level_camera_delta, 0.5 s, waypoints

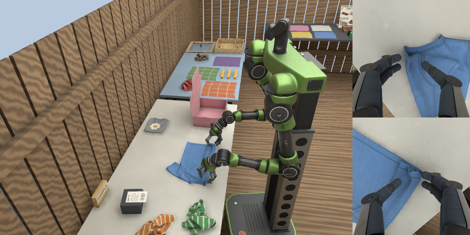R 171 1259 1491, -17 98 4, 93 14 35, 42, tips 0 -30 146, 12 29 147, -12 29 147. L 91 1260 1173, -17 98 4, -81 -17 56, 42, tips 0 30 145, 12 -29 147, -12 -29 147. Base. Camera 1299, -4 56 82, 100 7 0

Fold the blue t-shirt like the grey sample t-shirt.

R497467501500500500501t500500500i500500500m500500500 L497467501500500500499t500500500i500500500m500500500
